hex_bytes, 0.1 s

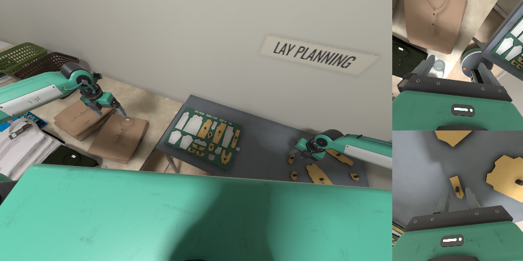R 557 698 255, 0 100 1, 72 1 -69, 40. L -406 497 393, 0 100 0, 100 0 -7, 110. Base. Camera 746, 0 86 52, 100 0 0

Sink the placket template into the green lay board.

7F87F7825800800800A3B800800800800800800000800800800
